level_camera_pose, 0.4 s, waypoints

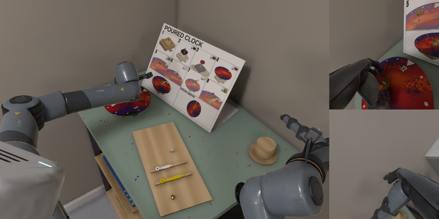R 318 430 411, 6 16 99, 97 21 -9, 96, tips 17 -13 122, 29 106 123, 6 107 125, -18 107 121. L -174 731 863, 0 100 0, 49 0 -87, 19, tips 17 -22 108, 26 -71 109, 6 -44 75, -13 -40 66. Camera 783, -1 68 73, 100 1 0
R580607353506516599597521491096t500500500i500500500m500500500r500500500 L457683466500600500549500413019t500500500i500500500m500500500r500500500

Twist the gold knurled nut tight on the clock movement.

R580608353 L458683465499600500594501465019t500499500i499500500
